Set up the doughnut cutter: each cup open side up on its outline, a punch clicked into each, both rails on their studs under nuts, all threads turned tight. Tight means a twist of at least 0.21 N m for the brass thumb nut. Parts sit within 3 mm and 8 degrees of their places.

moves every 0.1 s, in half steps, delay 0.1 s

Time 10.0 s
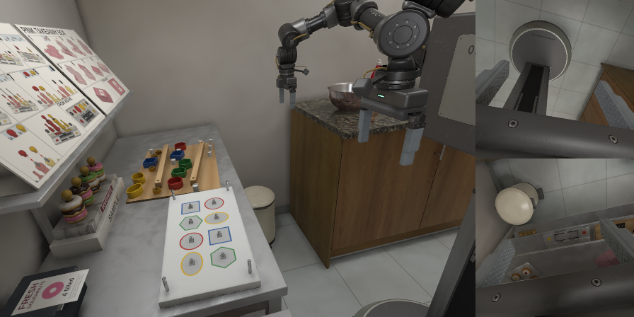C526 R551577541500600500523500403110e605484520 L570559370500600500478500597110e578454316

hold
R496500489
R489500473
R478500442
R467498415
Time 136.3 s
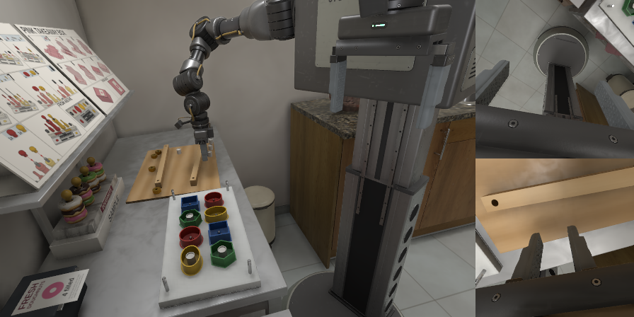C526 R459606481500600500492500600033e470496524 L546529338500600500439500579110e577423296

R498500624e583482559
R496502622e575486550
R497508615500502500500e564492538
R497520600
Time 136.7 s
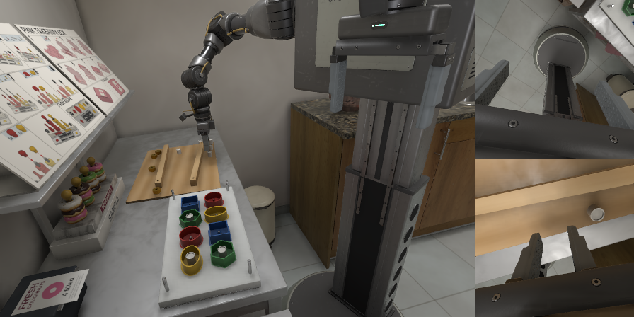C526 R458606504500600499493501600033e485493536 L546529338500600500439500579110e577423296

R498530577502502501500
R497534544502502501500
R499528520e473498488
R499516504e479498488
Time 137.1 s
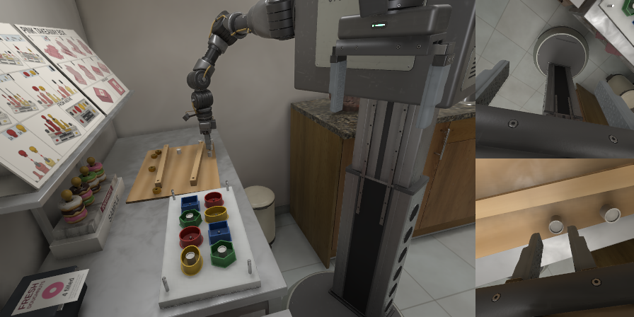C526 R458612517500600500495500600033e489492538 L546529338500600500439500579110e577423296

R502506501
hold
hold
R500514500
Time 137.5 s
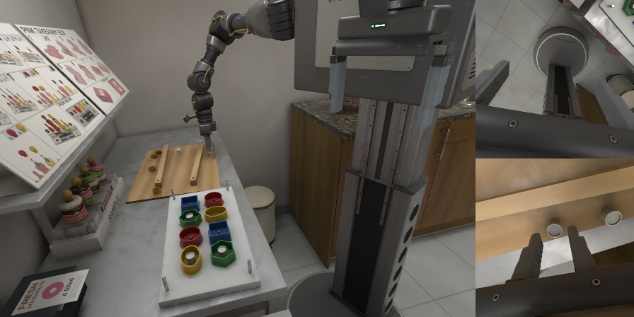C526 R458613517500600500495500600033e487492537 L546529338500600500439500579110e577423297

R500528500
R500536500e463508479
R500532500
R501520498
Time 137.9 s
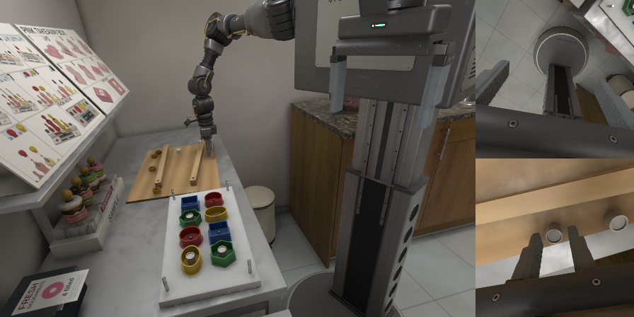C526 R458618518500600500495500600033e483493535 L546529338500600500439500579110e577423297

R501508498500500500500
hold
R502498501500500500467
hold
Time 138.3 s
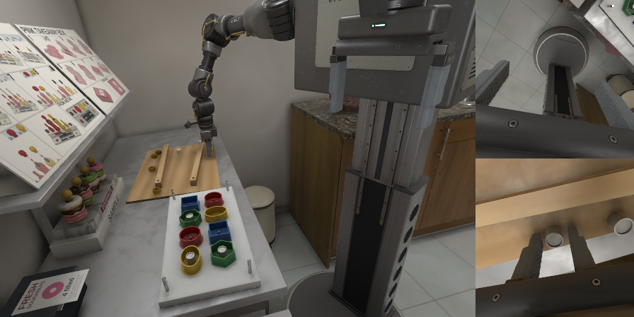C526 R458620518500600500495500600033e480494533 L546529338500600500439500579110e577423297

hold
hold
R501498498
R501488498
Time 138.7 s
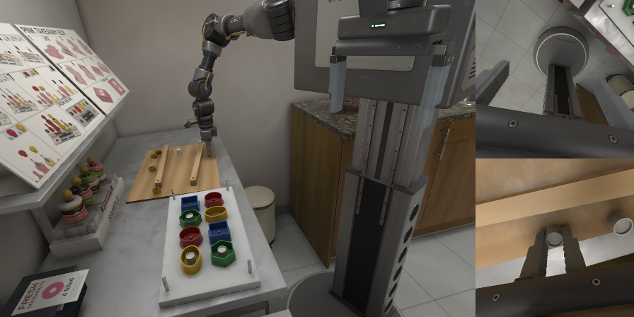C526 R458620518500600500495500600020e481494533 L546529338500600500439500579110e577423297

R500474500e514484512
R500454500e527474518 Le499498502
R501440498
R500436487
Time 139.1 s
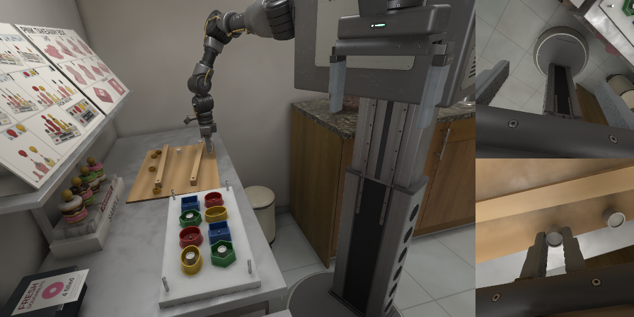C526 R458614517500600500495500600020e483491535 L546529338500600500439500579110e576422297

R500440472
R500458440
R500474413
R499488392
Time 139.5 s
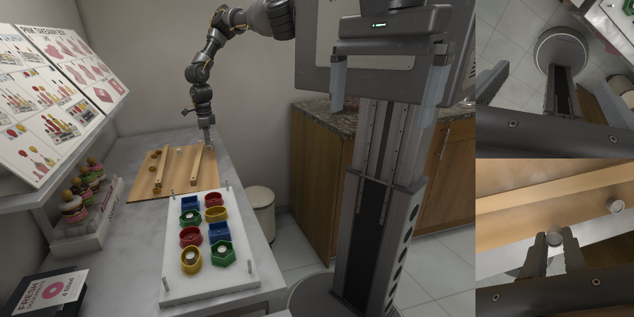C526 R458604510499600500495500600020e489487538 L546529338500600500439500579110e577422297

R498496384
R499500379
R501500378
R502500379
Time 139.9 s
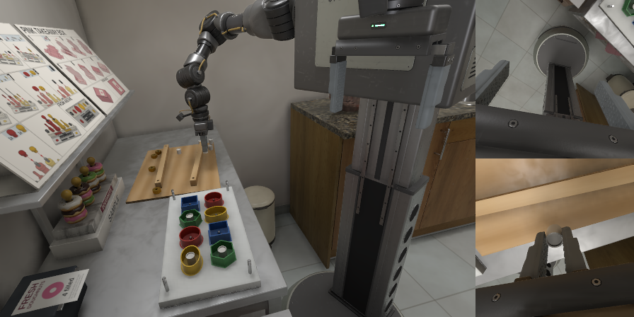C526 R458603488500600500495500600020e479491532 L546529338500600500439500579110e577422297

R501500378
R499500377
R501500378
R499500379e427532397
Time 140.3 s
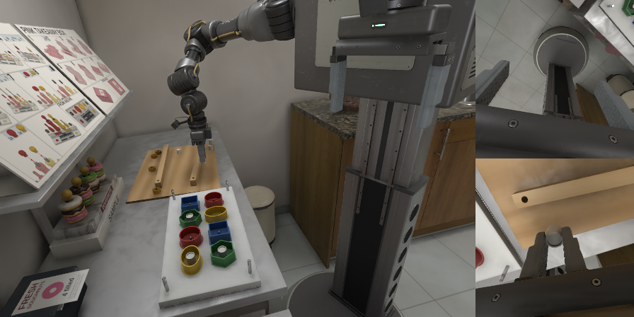C526 R458603465500600500495500600020e465499518 L546529338500600500439500579110e577422297

R501500378e429526388
R501500378e434518377
R502500379e444518377
R501498378e452514374
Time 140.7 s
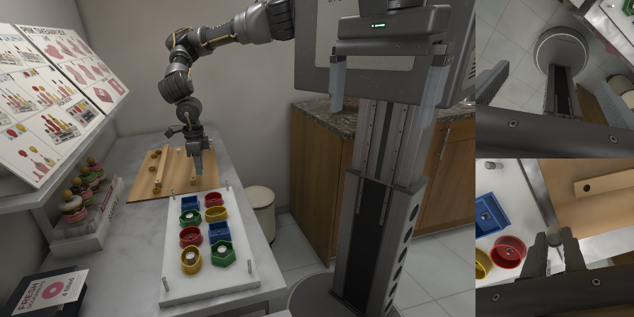C526 R458603442500600500495500600020e451505498 L546529338500600500439500579110e577423297

R501500381
R501498378
R502500379
R502500379
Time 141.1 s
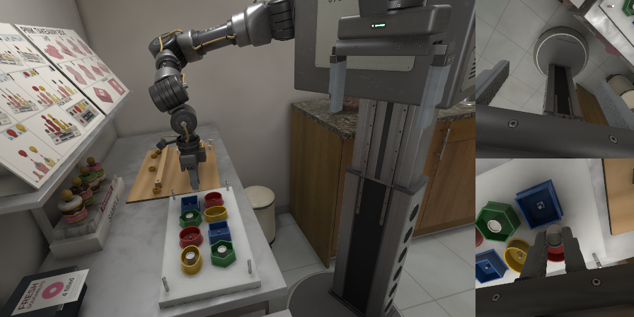C526 R459603418500600500495500600020e443507474 L546529338500600500439500579110e577423297

R501500378
R501500378
R501502381
R501512393e514506397
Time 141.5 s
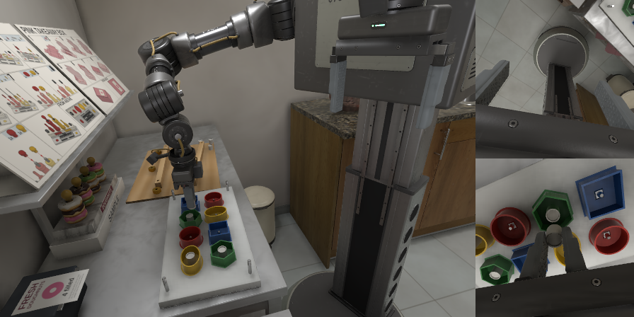C526 R459603395500600500495500600020e442510451 L546529338500600500439500579110e577423297

R501520415
R501528443
R500528472
R499518492
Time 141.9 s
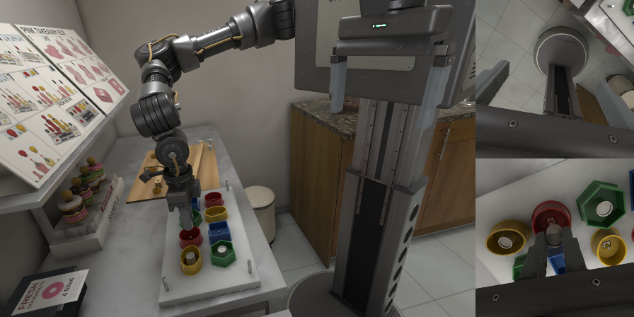C526 R459607380500600500495500600020e445512433 L546529338500600500439500579110e577422297

R498508499
hold
R500500500500502500500
hold
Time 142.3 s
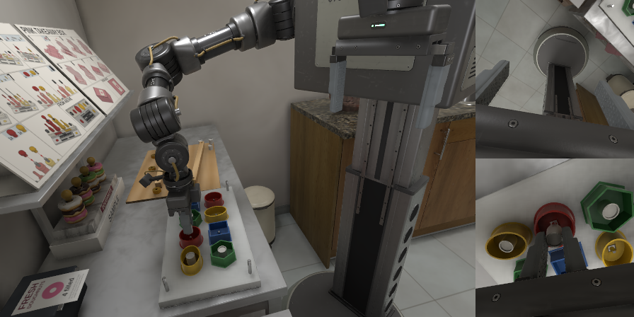C526 R459609379500600500495500600020e446514432 L546529338500600500439500579110e577422297

hold
hold
R502512501
R504524501
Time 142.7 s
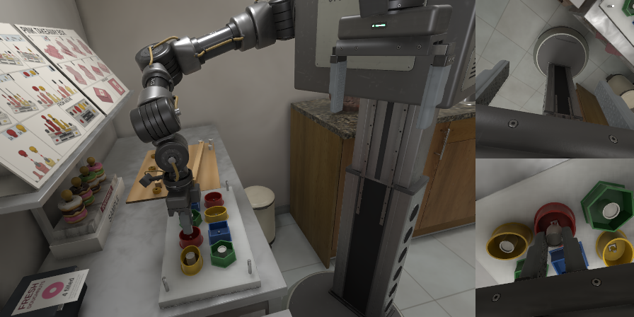C526 R459609379500600500496500600020e446514432 L546529338500600500439500579110e577422297

R504530501
R500526500
R500524500
R500524500
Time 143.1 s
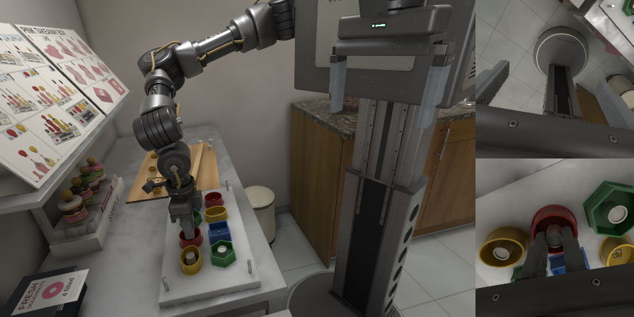C526 R459614379500600500496500600020e447517432 L546529338500600500439500579110e577422297

R500522500
R500522500
hold
hold
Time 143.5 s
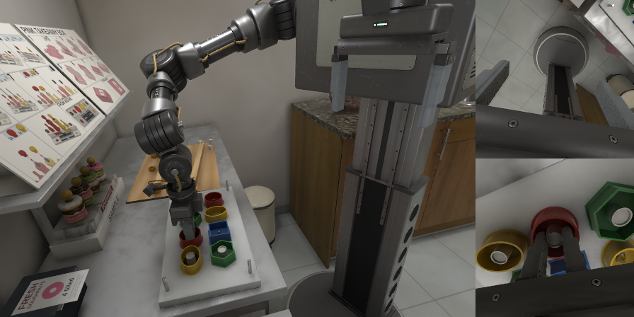C526 R459616379499600500496500600020e448518431 L546529338500600500439500579110e577422297

R502522501
hold
hold
R502510501
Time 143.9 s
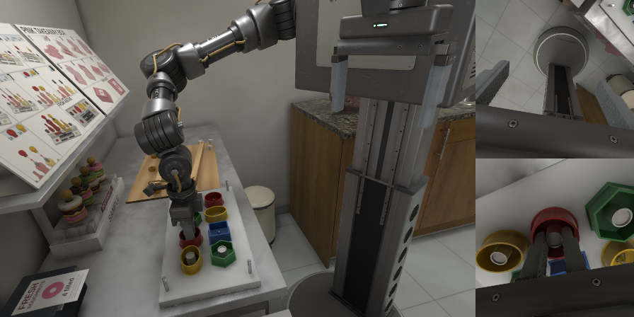C526 R459616379499600500496500600020e448518431 L546529338500600500439500579110e577423297

R502500501
R502498501
hold
hold
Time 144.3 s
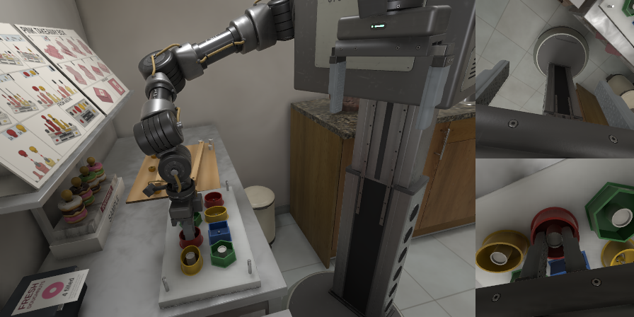C526 R459616379500600500496500600020e447518432 L545529338500600500439500579110e577423297

hold
hold
R500500500500500500500
hold
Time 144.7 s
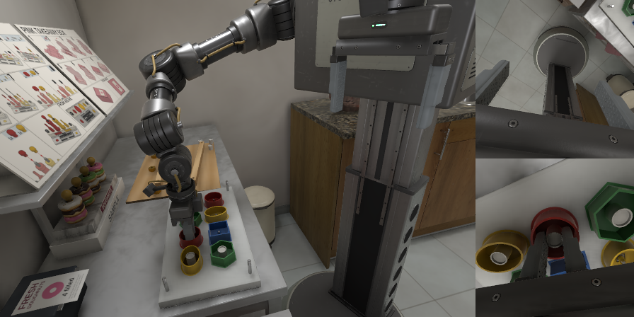C526 R459616379499600500496500600020e447518432 L546529338500600500439500579110e577422297

hold
hold
R500500500500500500510
R500500500500500500504
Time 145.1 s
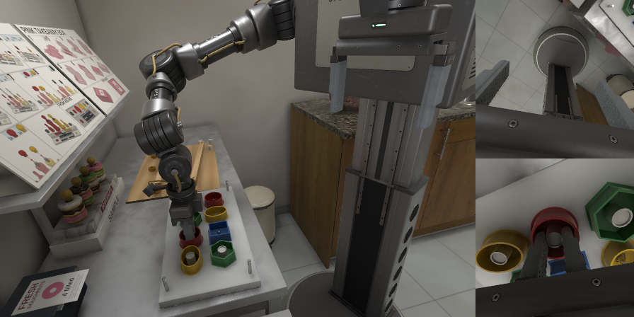C526 R459616379499600500496500600020e447518432 L546529338500600500439500579110e577422297

hold
hold
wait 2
R500496500
R502486501
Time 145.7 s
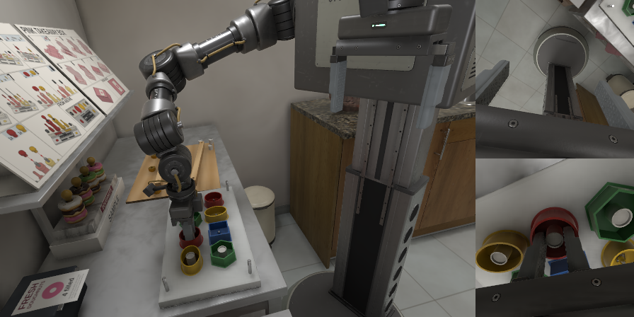C526 R459616379499600500496500600024e447518432 L546529338500600500439500579110e577422297

R502472501501500498500
R500456500
R499452510
R500464537
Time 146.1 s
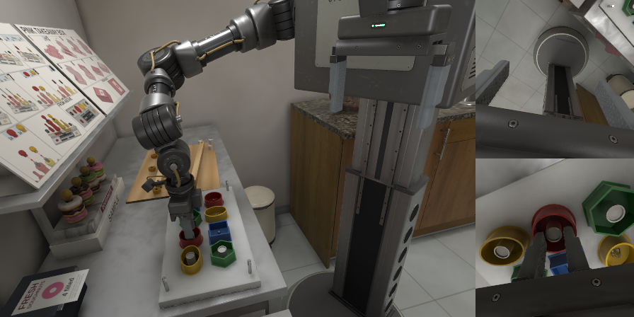C526 R459611379500600500496500600024e446516432 L546529338500600500439500579110e577422297

R500480568500498500510
R499492598
R499498617
R498500626
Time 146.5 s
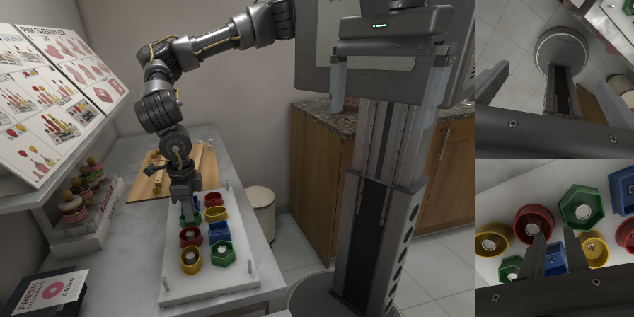C526 R459606390500600500495500600026e443512443 L546529338500600500439500579110e577423297

R499500625
R499500622
R499500622e513482621
R499500625
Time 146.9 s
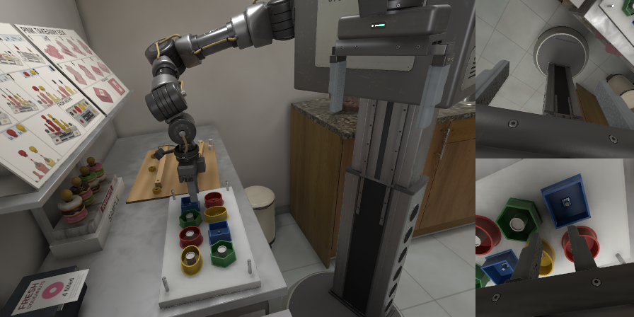C526 R458606414500600500495500600034e443511466 L546529338500600500439500579110e577423297

R498500624
R499500622
R499500622
R501500623
